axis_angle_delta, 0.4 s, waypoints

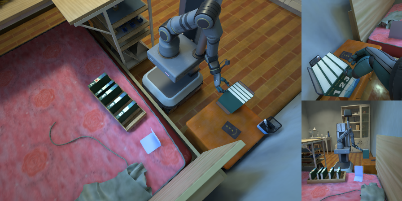R -40 427 270, -41 75 -51, 91 31 -26, 26, tips 13 20 105, 18 58 105, 3 58 105. Base. Camera 555 509 1135, -20 -35 -92, -77 64 -8

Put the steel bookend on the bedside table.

position: 2.7 -1.2 3.3; rotation: -0.94 -0.29 -0.20 4.9; gripper: 2.5; thumb: 0.0 0.0 0.0; index: 0.0 0.0 0.0; middle: 0.0 0.0 0.0
